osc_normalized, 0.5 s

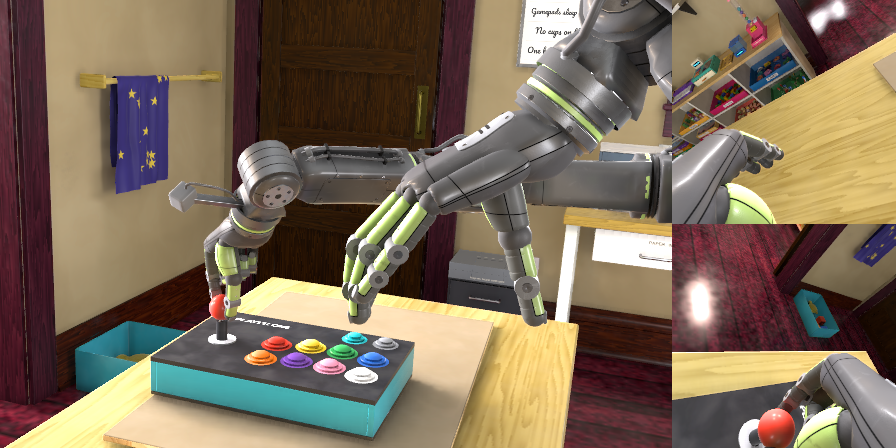R 680 -199 113, 0 1 -100, 54 -84 -1, 17, tips 14 24 125, 15 66 125, 6 45 62, -10 43 56, -22 42 51. L 422 267 293, 0 0 -100, -100 0 0, 96, tips 15 12 123, 21 -106 124, 4 -106 125, -13 -107 122, -28 -104 102. Base. Camera 469 773 461, 6 -97 -23, -100 -8 5

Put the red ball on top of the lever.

[0.000, 0.000, 0.000, 0.000, 0.000, 0.000, 0.53, -0.024, -0.138, 0.025, -0.012, 0.113, 0.023, 0.000, 0.000, 0.000, 0.000, 0.000, 0.000, 0.000, 0.000, 0.000, 0.000, 0.000, 0.000, 0.000, 0.000, 0.000, -1.00, 0.000, 0.000, 0.000, 0.000, 0.000, 0.000, 0.000, 0.000, 0.000, 0.000, 0.000, 0.000, 0.000, 0.000, 0.000, 0.000, 0.000, 0.000]
